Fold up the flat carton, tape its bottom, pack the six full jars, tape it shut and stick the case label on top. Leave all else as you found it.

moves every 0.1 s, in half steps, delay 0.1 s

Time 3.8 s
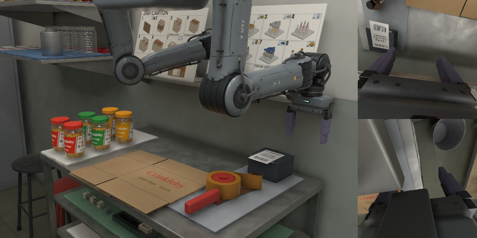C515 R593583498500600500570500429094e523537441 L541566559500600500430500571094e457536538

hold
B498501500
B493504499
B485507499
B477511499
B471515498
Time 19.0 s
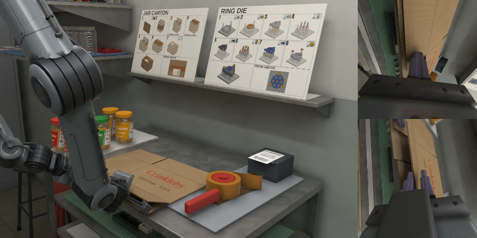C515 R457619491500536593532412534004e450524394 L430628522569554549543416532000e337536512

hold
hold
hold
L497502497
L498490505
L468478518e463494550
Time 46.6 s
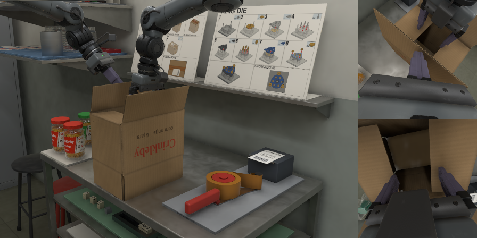C515 R471572528492599508570500572094e523480471 L450553544565575485477500403000e365474495

R498504501 L533522469
L531528472
L527530476
L520530481
L517532484
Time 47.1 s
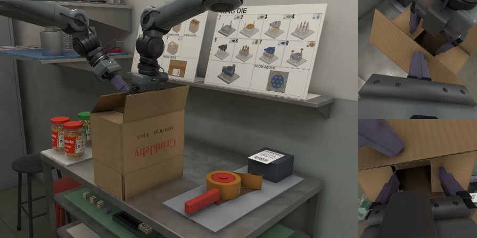C515 R471572528492599508570500572094e523480471 L456558538565574484476500403000e366477494

L515534485
L511534489
L508534492
L506530493
L503524497
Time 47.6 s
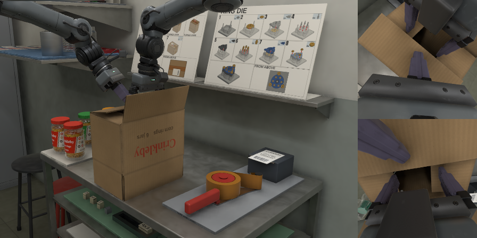C515 R471572528491599508570500572094e523480471 L459566535565574484477500403000e369482493

L503516497
hold
hold
R498474494509500511460
R497444488519502520460 L501508497
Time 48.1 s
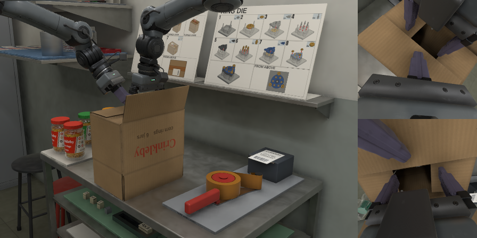C515 R470571528490599509570500572094e523480471 L459568535565574484476500403000e370482493

R505430485522500521460e595484462
R505430485521496524500
R512430486518492523464
R518434486516488522500
R522436486517484521500
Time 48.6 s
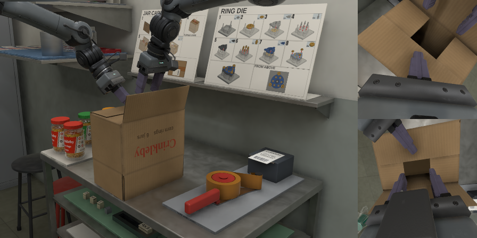C515 R473550524467590528566500575047e551476457 L459567535565574484476500403000e370483493

R527442482517484519500
R531462472511486517500
R536484457507490512500
R542506441
R549524430
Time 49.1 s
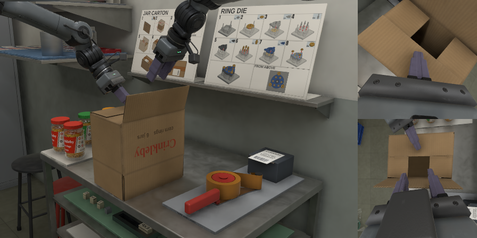C515 R481541516453582533558500582047e565474443 L459567535565574484476500403000e370483493

R550530427e545492427
R544532434
R515538470
R484542509
R467530531
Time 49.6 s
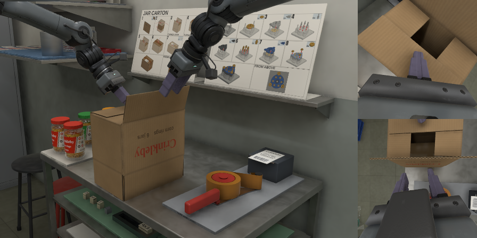C515 R489550502453582533558500582047e574474427 L459567535565574484476500403000e370482493

R465514536
R468504533
R473500529
R474502526
R472506527
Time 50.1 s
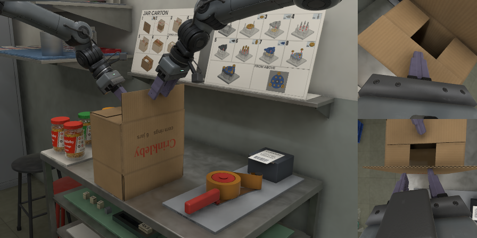C515 R481553510453582533558500581047e567479437 L459567535565574484476500403000e370482493

R470510528
R472514527
R474520526
R476524525
R480528526e475510523
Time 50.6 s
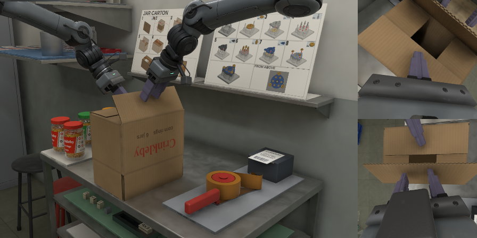C515 R473557518453582533558500582047e559483446 L459567535565574484477500403000e370482493

R487532525e476510521
R495532524e478510516
R501530523500500500500
R508530525
R511530526
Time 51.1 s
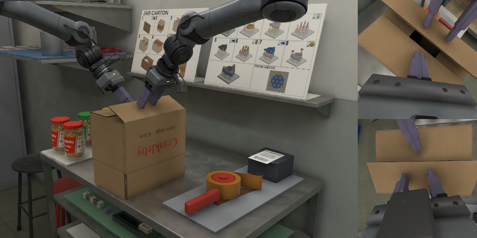C515 R472564525453582533558500582046e553486450 L459567536565574485477500403000e370482493

R511526521
R510520513 L500508494498500501540
R507516506 L500502494498500501540
R504514500 L499496492498500501540
L496496486498500501540
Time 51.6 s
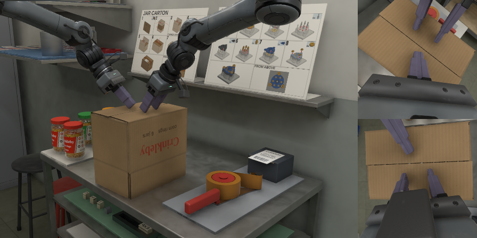C515 R473568528453582533558500582046e551487451 L459567535565574485477500403000e370482493

L493502479500500500540
L490506465500500500540
L489506453498500501540
L487504449498500501531
L485504450
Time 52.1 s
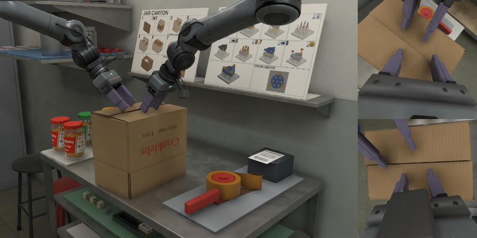C515 R473568529453582533558500582047e551487451 L458566527565574485477501403071e362483491

L487504460
L492508471
L496512484
R507506495499500498510 L496518491
R523484477498496496500 L498516494
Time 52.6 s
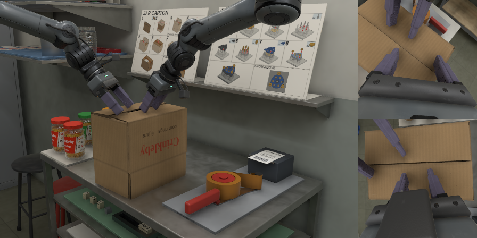C515 R473568529453582533558500582047e551487451 L456567521566574486477501403080e355485489

R539464460498492494500
R547468456498484490500
R546490455496478486500
R545508453496472484500
R548516454497470482500
